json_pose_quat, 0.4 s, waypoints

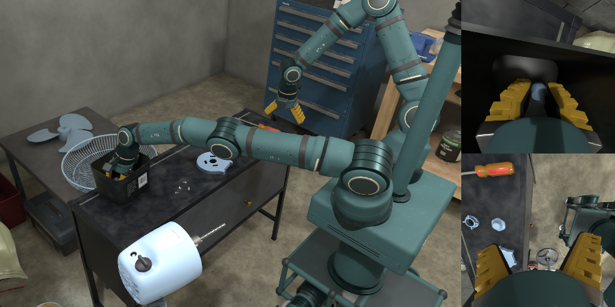R 481 -109 884, 1 -7 -100, -97 -26 0, 87. L 755 454 747, 22 26 -94, 96 10 25, 17. Camera -158 988 1614, 51 -63 -59, -75 -66 6
{"right": {"position": [0.481, -0.109, 0.884], "rotation": [0.022, 0.793, -0.608, 0.026], "gripper": 0.087}, "left": {"position": [0.755, 0.454, 0.747], "rotation": [0.004, -0.648, -0.741, -0.173], "gripper": 0.017}}

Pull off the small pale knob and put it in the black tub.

{"right": {"rotation": [0.019, 0.794, -0.607, 0.030]}, "left": {"rotation": [0.005, -0.647, -0.743, -0.173], "gripper": 0.040}}
